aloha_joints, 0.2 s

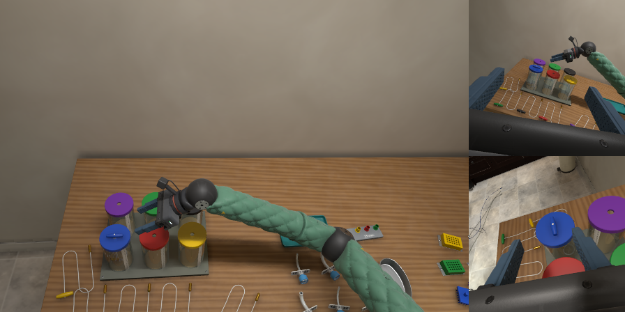R joints 58 42 -39 91 -110 59 -1, 986 -262 264, 65 52 -55, 58 -81 -8, 66. L joints 32 42 -6 138 -116 56 14, 651 191 421, 69 -72 -7, -72 -69 4, 110. Torso joints 628. Camera 537 169 1215, 27 -63 -73, -86 -50 11
[0.561, 0.740, -0.113, 2.411, -2.018, 0.983, 0.247, 1.00, 1.008, 0.733, -0.680, 1.594, -1.916, 1.038, -0.016, 0.60, 0.628]

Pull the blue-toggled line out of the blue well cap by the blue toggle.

[0.561, 0.741, -0.112, 2.412, -2.017, 0.983, 0.247, 1.00, 1.048, 0.678, -0.740, 1.521, -1.981, 1.056, -0.058, 0.60, 0.628]
